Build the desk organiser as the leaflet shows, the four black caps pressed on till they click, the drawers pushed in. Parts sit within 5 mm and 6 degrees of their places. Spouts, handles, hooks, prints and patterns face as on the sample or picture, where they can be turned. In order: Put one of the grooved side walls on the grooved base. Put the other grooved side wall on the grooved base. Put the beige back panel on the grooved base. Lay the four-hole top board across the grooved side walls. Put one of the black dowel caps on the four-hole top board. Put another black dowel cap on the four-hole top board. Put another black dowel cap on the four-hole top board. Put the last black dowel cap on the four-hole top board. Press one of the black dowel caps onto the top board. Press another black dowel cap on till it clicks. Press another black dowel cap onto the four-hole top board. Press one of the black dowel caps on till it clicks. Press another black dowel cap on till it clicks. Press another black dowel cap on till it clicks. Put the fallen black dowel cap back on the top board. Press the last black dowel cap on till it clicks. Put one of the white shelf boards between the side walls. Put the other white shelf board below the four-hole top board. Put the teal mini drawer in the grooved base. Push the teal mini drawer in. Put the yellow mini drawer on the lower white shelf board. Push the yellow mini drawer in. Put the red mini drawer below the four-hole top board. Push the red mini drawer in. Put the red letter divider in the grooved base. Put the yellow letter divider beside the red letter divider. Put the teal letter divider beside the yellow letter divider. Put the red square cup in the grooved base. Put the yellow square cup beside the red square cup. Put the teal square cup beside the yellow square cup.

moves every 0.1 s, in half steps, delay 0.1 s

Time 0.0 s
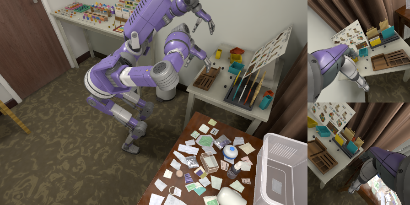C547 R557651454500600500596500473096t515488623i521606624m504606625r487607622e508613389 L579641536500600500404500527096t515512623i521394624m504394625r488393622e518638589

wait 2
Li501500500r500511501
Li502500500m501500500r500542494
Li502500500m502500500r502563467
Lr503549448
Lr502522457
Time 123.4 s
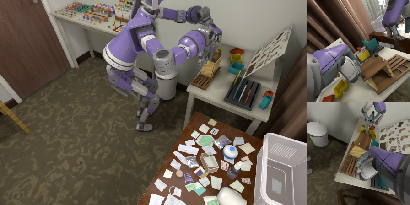C547 R570664479481596480569528567018t515530624i524563625m506563626r490540566e510620422 L599661527508596475434524571000t521456580i518452625m506456574r490459566e552649620

R461508539487492516500
R484504517
hold
R500500502
hold
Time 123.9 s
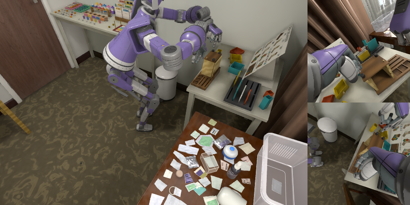C547 R561665488472591468560542568018t515530624i524563625m506563626r490540566e518617426 L599661527508596475434524571000t521456580i518452625m506456574r490459566e552649621

hold
hold
L498510479500502498500
L497522456
L495526446
L496524452500502500500
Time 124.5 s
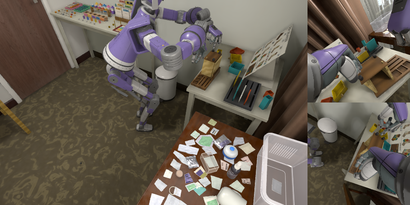C547 R561665489472591469560542568018t515530624i524563625m506563626r490540566e518617426 L599664523509596475435525572000t521456580i518452625m506456574r490459566e553650617

L496516471
L498506489
hold
hold
hold
L502516500
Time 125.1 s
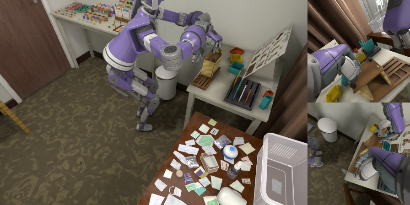C547 R561665489472591469560542568018t515530624i524563625m506563626r490540566e518617426 L598667516509596475436525572000t521456580i518452625m506456574r490459566e554652612

L502530500
L500530500
L500518500
L497508495
L493504492
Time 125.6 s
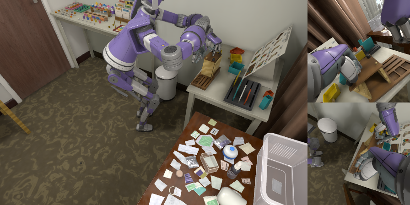C547 R561665489472591469560542568018t515530624i524563625m506563626r490540566e518617426 L598672516508596475436525572000t521456580i518452625m506456574r490459566e553654612

L492504488i499500500
L492504490
L493504492500498500500
L496500497
L500486498i500499500e506486501
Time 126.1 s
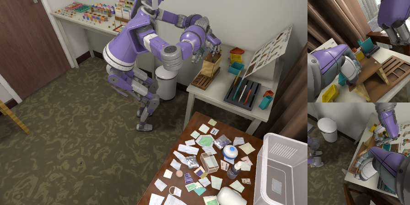C547 R561665489472591469560542568018t515530624i524563625m506563626r490540566e518617426 L597672514509596474435525572000t521456580i517452624m506456574r490459566e553655611

L500466498
L500456500i500499500
L498458500
L500472500i500498501
Li500498501
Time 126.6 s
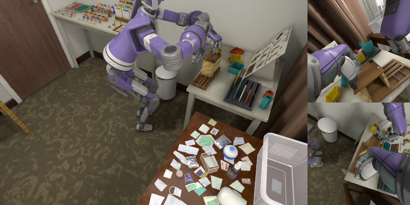C547 R561665489472591469560542568018t515530624i524563625m506563626r490540566e518617426 L597664514509596475435525572000t521456580i518454624m506456574r490459566e555650610

hold
hold
R515516487508504491500
R532534474516510481500
R536542463521512476500
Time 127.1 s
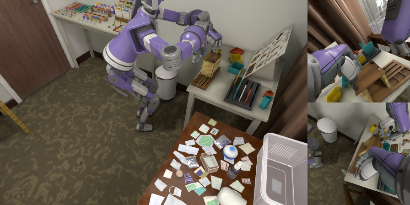C547 R562666488474592471562539568018t515530624i524563625m506563626r490540566e517618425 L597663514509596475435525572000t521456580i518452625m506456574r490459566e555650610

R537540461521512476500
R540536464521512476500
R548534467520512474500
R558528475520510474500
R566524487521510476500
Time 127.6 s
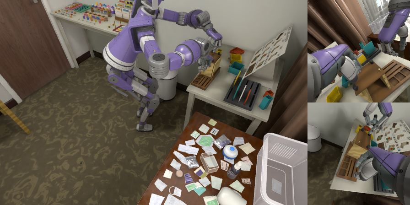C547 R574677479492599491575512565018t515530624i524563625m506563626r490540566e502623420 L597663513509596475435525572000t521456580i518452625m506456574r490459566e555650610

R571524492521512476500
R571526492521512476500
R569532484519512475500
R560536478519510477500
R539526482512506484500
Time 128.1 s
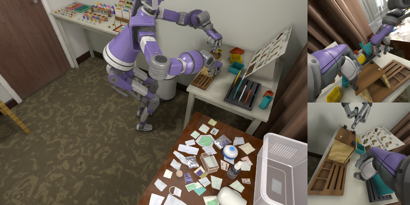C547 R591683477512599508580486558018t515530624i524563625m506563626r490540566e504626421 L597663514509596475435525572000t521456580i518452625m506456574r490459566e555650610

R516512491506504493500
hold
hold
hold
L495502474500502500500
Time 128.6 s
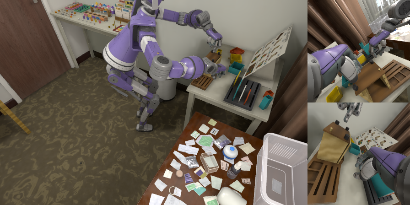C547 R598687474521597515581474553018t515530624i524563625m506563626r490540566e505627421 L597663513509596475435525572000t521456580i518452625m506456574r490459566e555650610

L490504449
L489504436500502500500
L490504441500502500500
L491502463
hold
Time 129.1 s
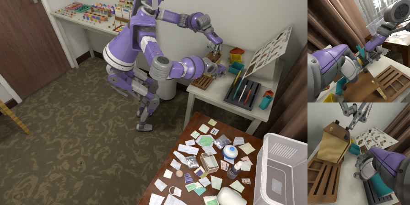C547 R598687474521597514581475553018t515530624i524563625m506563626r490540566e505627421 L595664502508596475436525573000t521456580i518452625m506456574r490459566e557650600

hold
hold
hold
L500514498
L500528498
L500530500
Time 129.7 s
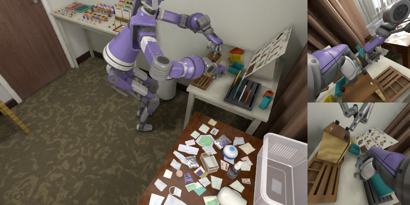C547 R598687474521597515581475553018t515530624i524563625m506563626r490540566e505627421 L594665500509596474436525573000t521456580i518452625m506456574r490459566e557650599

L502522502502500500500
L502524502504500503500
L501536504505498505500
L501546504507498506500i499501500e495512503
L501558506509498508500e495512503
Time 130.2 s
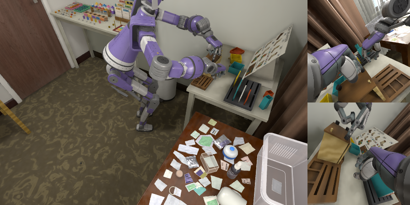C547 R597687474521597514581474553018t515530624i524563625m506563626r490540566e505627421 L594669500508596474436525573000t521456580i518451625m506456574r490459566e556652599

L503564507
R504502499500500500500 L503568507i500499500
L503568507511498508500
hold
hold
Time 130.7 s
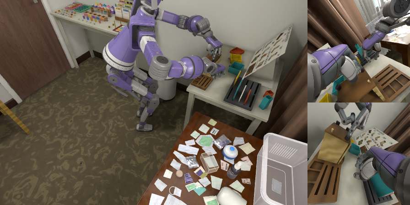C547 R597687475521597514581474553018t515530624i524563625m506563626r490540566e505627421 L594669500508596474436525573000t521456580i517452625m506456574r490459566e556652599

L500572508
L500576508
Li499499500
L503578507512498509500
Li499499500
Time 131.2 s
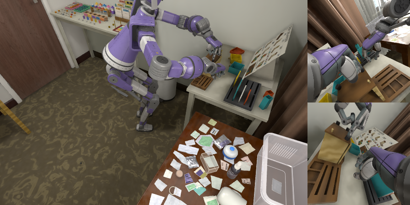C547 R597687475521597514581474553018t515530624i524563625m506563626r490540566e505627421 L594669500508596474436525572000t521456580i517452625m506456574r490459566e556652599

hold
L507504497500500500500
hold
R504502499
Li499498501
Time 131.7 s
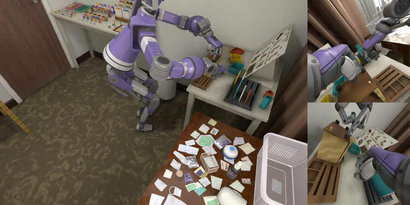C547 R598687474521597514581475553018t515530624i524563625m506563626r490540566e505627421 L596669500509596473436526572000t521456580i517454624m506456574r490459566e556652599

hold
hold
hold
hold
hold
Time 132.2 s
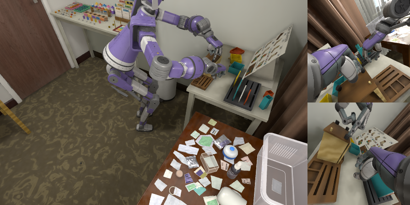C547 R598687474521597514581474553018t515530624i524563625m506563626r490540566e505627421 L595669500509596474436526572000t521456580i517452625m506456574r490459566e556652599

L497490504
L495474503502502500500
L498458502
L498454500
L500468500i500501500
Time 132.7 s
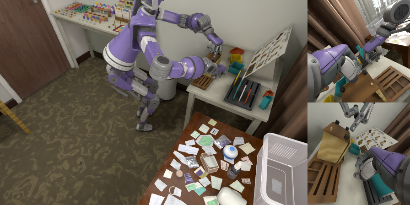C547 R598687474521597514581474553018t515530624i524563625m506563626r490540566e505627421 L595663500508596474436525573000t521456580i517451625m506456574r490459566e557650599

hold
hold
L500500500
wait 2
L495516503
L492530507500502500500
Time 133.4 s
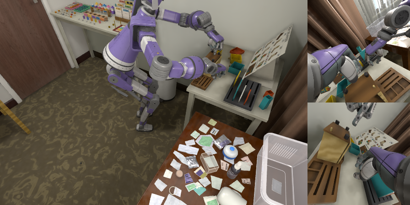C547 R598687474521597514581474553018t515530624i524563625m506563626r490540566e505627421 L595660500508596474436525573000t521456580i517453624m506456574r490459566e558647598

L495524505
L500510502
L500502500
hold
hold
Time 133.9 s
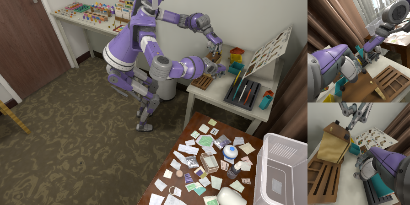C547 R598687474521597514581474553018t515530624i524563625m506563626r490540566e505627421 L594664501508596474437525574000t521456580i517453624m506456574r490459566e556650600

L500514500
L500526500500500498500e496508507
L500528500
L502524502502500500500
L502526502504500503500
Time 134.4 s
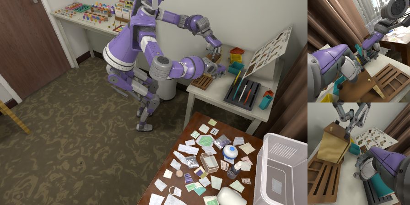C547 R598687474521597514581474553018t515530624i524563625m506563626r490540566e505627421 L594668501509596474437525574000t521456580i517453624m506456574r490459566e556651601

L501536504505500505500
L501548504507500506500i500498501
L503558507509498508500
L503564507
L503568507511498508500
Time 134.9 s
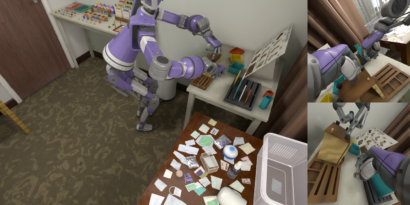C547 R597687475521597514581474553018t515530624i524563625m506563626r490540566e505627421 L594669502508596474437525574000t521456580i517451625m506456574r490459566e556652600

L507504497500500500500
L507504497
Li500501500
hold
hold
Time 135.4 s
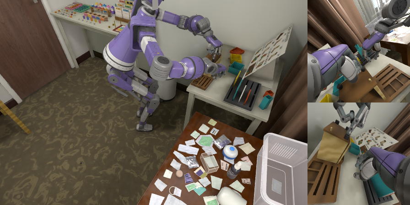C547 R598687474521597514581474553018t515530624i524563625m506563626r490540566e505627421 L594668501508596474437526573000t521456580i517451625m506456574r490459566e556652601

Li500501500
L500502500
L496490499
L496476499
L498458498500500498500
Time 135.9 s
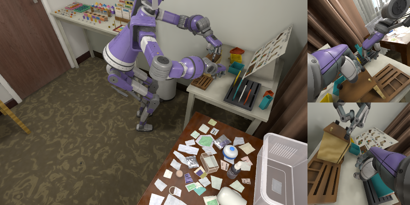C547 R598687474521597514581474553018t515530624i524563625m506563626r490540566e505627421 L594667501508596474437525574000t521456580i517452625m506456574r490459566e556652600

L498454500
L498468500
hold
hold
hold
